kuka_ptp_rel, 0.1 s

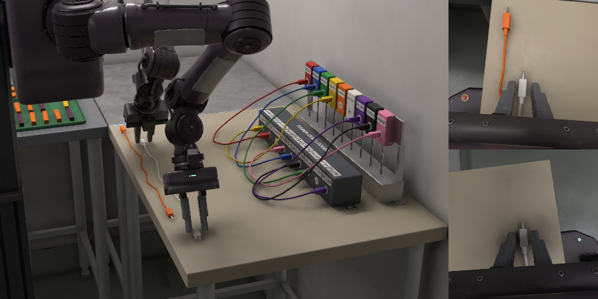R joints 94 18 -139 120 -74 -14 104, 283 -243 23, -3 -47 -88, -100 5 1, 23. L joints 95 24 -141 121 -73 -19 95, 294 269 23, 1 47 -88, 100 -3 0, 23. Torso joints 804. Base. Camera -130 -1575 812, 31 86 -40, 94 -34 0

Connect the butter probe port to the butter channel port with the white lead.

R: PTP_REL {A1 -0.31, A2 -0.05, A3 -0.16, A4 -0.24, A5 0.16, A6 -0.25, A7 -0.07}
L: PTP_REL {A1 -0.28, A2 -0.06, A3 -0.11, A4 -0.44, A5 0.22, A6 -0.14, A7 -0.27}
